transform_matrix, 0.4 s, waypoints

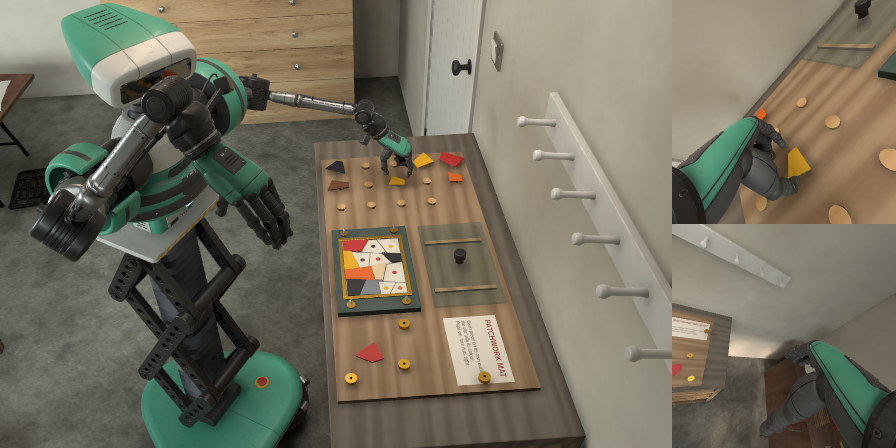R 508 -305 640, 0 0 -100, 100 0 0, 96, tips 15 -12 123, 21 106 124, 4 106 125, -13 107 122, -28 104 102. L 350 608 57, -1 0 -100, -96 -27 1, 32, tips 15 -15 125, 15 -79 125, 6 -43 74, -10 -40 66, -22 -39 60. Base. Camera 1012 -924 1319, -38 65 -66, 88 47 -4
right matrix: 0.001 1.000 -0.001 0.508 1.000 -0.001 -0.003 -0.305 -0.003 -0.001 -1.000 0.640; gripper: 0.096; thumb: 0.015 -0.012 0.123; index: 0.021 0.106 0.124; middle: 0.004 0.106 0.125; ring: -0.013 0.107 0.122; little: -0.028 0.104 0.102
left matrix: 0.265 -0.964 -0.010 0.350 -0.964 -0.265 0.004 0.608 -0.006 0.009 -1.000 0.057; gripper: 0.032; thumb: 0.015 -0.015 0.125; index: 0.015 -0.079 0.125; middle: 0.006 -0.043 0.074; ring: -0.010 -0.040 0.066; little: -0.022 -0.039 0.060
base: 0.000 0.000 0.000

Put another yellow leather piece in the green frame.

right matrix: 0.001 1.000 -0.001 0.508 1.000 -0.001 -0.002 -0.306 -0.002 -0.001 -1.000 0.640
left matrix: 0.285 -0.959 -0.006 0.351 -0.958 -0.285 0.008 0.607 -0.009 0.004 -1.000 0.029; thumb: 0.016 -0.015 0.125; middle: 0.006 -0.044 0.074; little: -0.021 -0.039 0.060
